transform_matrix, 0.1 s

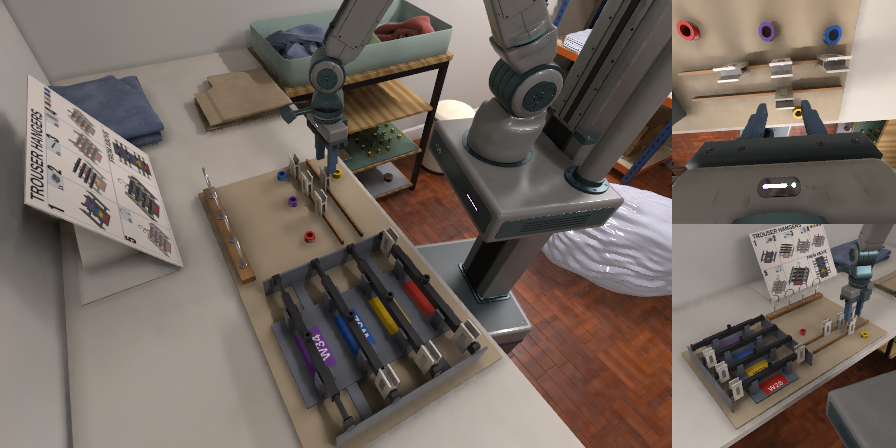R 470 -47 95, 0 1 -100, 29 -96 0, 48. Base. Camera 602 630 647, -16 -64 -75, -98 20 4
matrix: 0.956 0.294 0.000 0.470 0.294 -0.956 0.005 -0.047 0.002 -0.005 -1.000 0.095; gripper: 0.048
base: 0.000 0.000 0.000

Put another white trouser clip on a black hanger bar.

matrix: 0.956 0.294 0.000 0.470 0.294 -0.956 0.005 -0.047 0.002 -0.004 -1.000 0.091
